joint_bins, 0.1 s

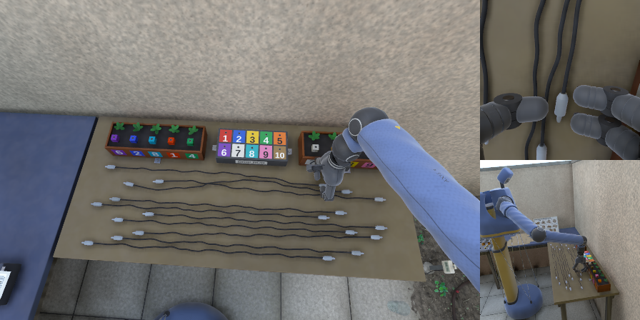R joints 56 55 -76 74 -74 -14 104, 731 -556 31, -6 -1 -100, 100 2 -6, 22, tips 0 -23 158, 15 22 160, -15 22 160. Torso joints 926. Base. Camera 423 -278 927, 40 2 -91, 2 -100 -1

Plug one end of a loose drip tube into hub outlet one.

127 127 128 126 130 128 127 37 128 128 128 128 128 128 128 128 128 128 128 128 128
